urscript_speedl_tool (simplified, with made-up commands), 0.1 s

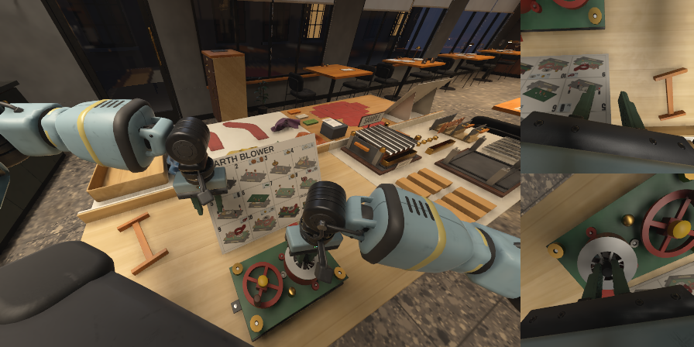R 116 456 200, 0 100 1, -99 0 -16, 17. L -135 376 293, 0 100 1, -98 0 -18, 40. Base. Camera 560, 0 65 76, 100 0 0

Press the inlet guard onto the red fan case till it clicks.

right: speedl(in_tool([0.000, 0.000, 0.035, 0.00, 0.00, 0.00]), a=5)
right: rq_move(254)
left: speedl(in_tool([0.000, 0.000, 0.000, 0.00, 0.00, 0.00]), a=5)
left: rq_move(162)
set_base([0.000, 0.000, 0.00])
